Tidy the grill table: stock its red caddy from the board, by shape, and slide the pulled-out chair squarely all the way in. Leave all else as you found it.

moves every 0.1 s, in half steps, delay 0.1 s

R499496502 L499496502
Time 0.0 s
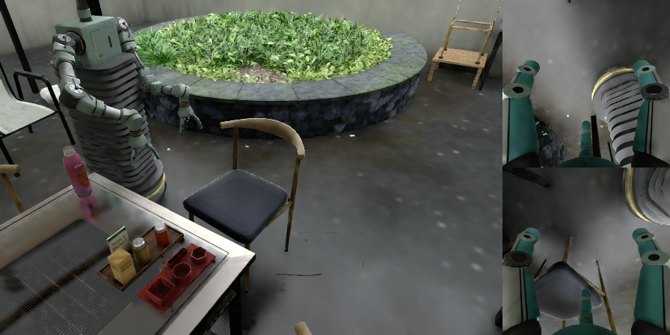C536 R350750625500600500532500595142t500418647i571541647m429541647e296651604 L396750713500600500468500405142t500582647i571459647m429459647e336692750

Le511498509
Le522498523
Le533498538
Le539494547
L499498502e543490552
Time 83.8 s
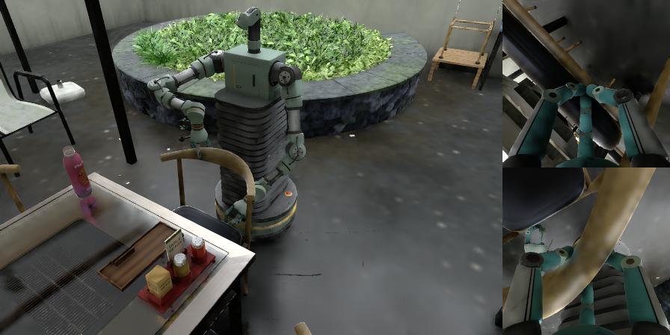C536 R431734612500600499499501600028t500471646i514512643m485511643e378665657 L466812566434565462556576532000t500509645i508496646m495496644e553730615

Li496501499 B514499501
B526498501
B537498502
Lm497494502 B547498502
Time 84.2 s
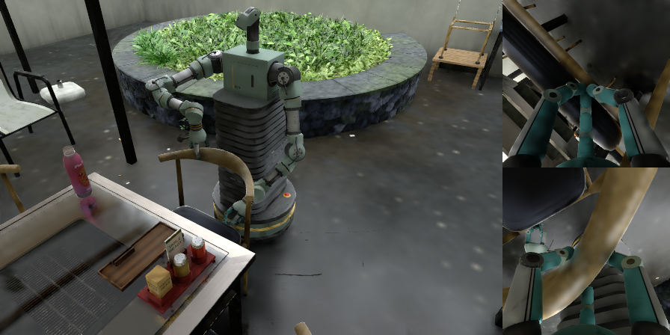C536 R428733607500600499498501600028t500472645i514513643m485512644e373666650 L463811561434564461556577532000t500509645i509496647m497498643e549730610

Li496501498 B554497502
Lt500498499 B558496502
B559496503
B558497503
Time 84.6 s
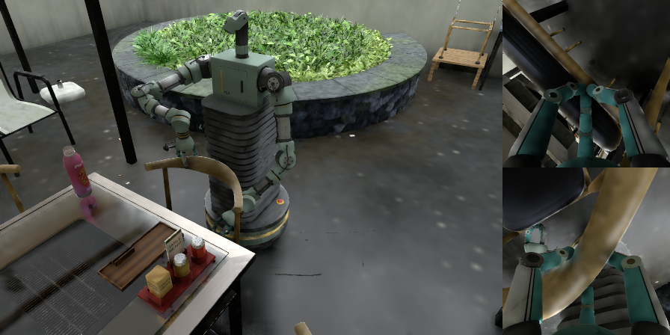C536 R414734587501600500498500600028t500473645i514513644m485512644e360666630 L450812541434565462556576533000t500510645i509497647m497498643e536730591

B555497502
B549497502
B541497502
B532498502
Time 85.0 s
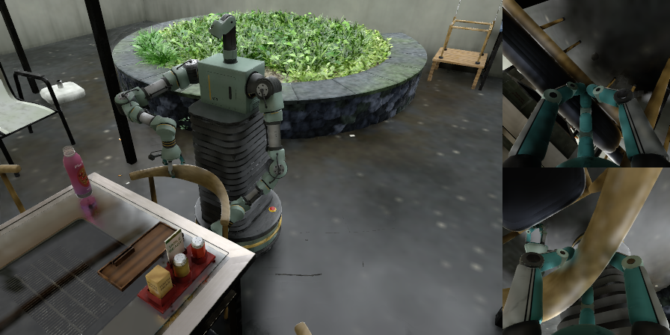C536 R403734570501600500497500600028t500473645i515513644m485512644e349665613 L438812524435565461556576533000t500510645i509497647m497497643e525730575

B521499501
hold
hold
hold
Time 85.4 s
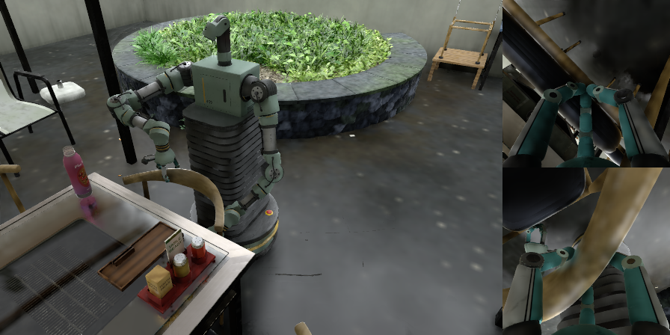C536 R400734565501600500497500600028t500472645i515513644m485512644e346665608 L436812519435565461556576533000t500510645i509497647m497497643e522730571

hold
hold
hold
R500500500500500500500 L500500500500500500500
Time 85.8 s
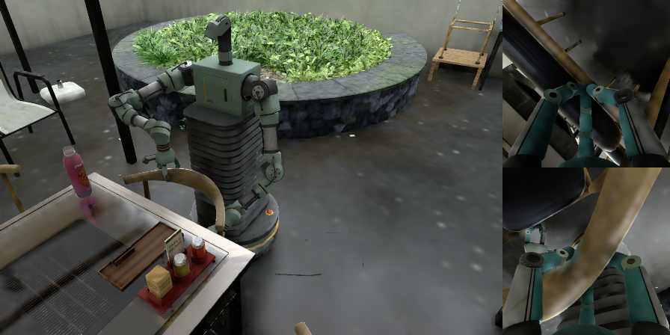C536 R401734566501600500497500600028t500473645i515513644m485512644e346666609 L436812520435565461556576533000t500510645i509497647m497498643e522730571

hold
Li497501498
hold
hold
